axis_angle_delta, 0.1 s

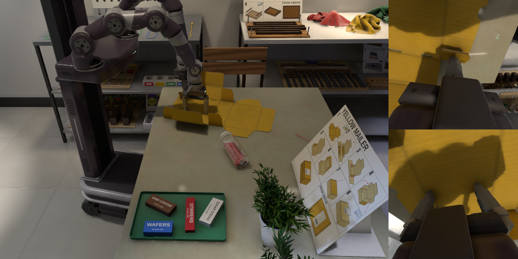R 488 -28 765, 0 0 -100, 100 -4 0, 93. L 398 99 796, 0 0 -100, -100 3 0, 0. Base. Camera 890 -1396 1628, -24 79 -57, 96 27 -3

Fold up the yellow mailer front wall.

right position: 0.0 -0.1 -0.6; rotation: -0.25 0.89 0.39 0.1
left position: 0.0 -0.7 -1.4; rotation: -0.90 -0.43 0.06 0.3
base: 0.0 0.0 0.0
